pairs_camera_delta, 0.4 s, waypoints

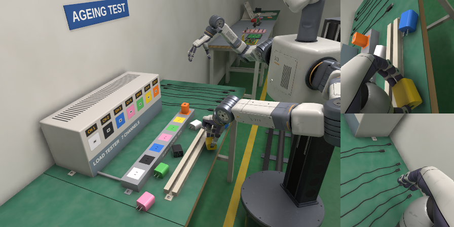R 180 -335 1394, 7 87 49, -99 14 -10, 96, tips 15 -12 123, 21 106 124, 4 106 125, -13 107 122, -28 104 102. L 170 105 938, -19 86 47, 2 48 -88, 41, tips 15 -18 124, 23 -74 125, 6 -74 125, -10 -40 58, -21 -40 53. Base. Camera 608, -7 -87 -49

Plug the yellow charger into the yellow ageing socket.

R: position x=+0 y=+0 z=+0 | L: position x=-36 y=-60 z=+26 rotation rx=+0.0 ry=-0.8 rz=-0.4 grip=-15 thumb thumb_x=+2 thumb_y=-18 thumb_z=-3 index index_x=-1 index_y=+9 index_z=-1 middle middle_x=-1 middle_y=+8 middle_z=-3 ring ring_x=+0 ring_y=-1 ring_z=-1 little little_x=+0 little_y=-1 little_z=-1 | base forward=+0 left=+0 turn_left=+0.0
